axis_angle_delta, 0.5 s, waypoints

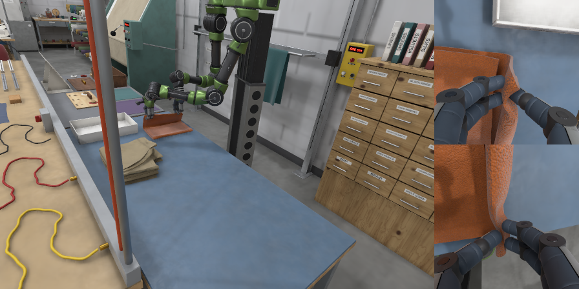R 349 -95 91, 8 -20 -98, 30 -93 21, 1, tips 0 -14 144, 12 3 147, -12 4 146. L 553 -29 92, 7 -19 -98, 30 -93 20, 1, tips 0 9 145, 12 -10 146, -12 -9 146. Base. Camera 677 1522 737, -33 -82 -47, -94 33 8

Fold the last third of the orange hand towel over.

right position: -1.0 3.1 0.1; rotation: -0.94 -0.34 0.01 3.9; gripper: 0.0; thumb: 0.0 2.2 -1.1; index: 0.0 -2.2 -1.2; middle: 0.0 -1.8 -1.0
left position: -1.0 3.0 0.1; rotation: -0.95 -0.32 0.00 4.2; gripper: 0.0; thumb: 0.0 -2.5 -1.4; index: 0.0 1.8 -0.8; middle: 0.0 1.9 -0.9
base: 0.0 0.0 0.0
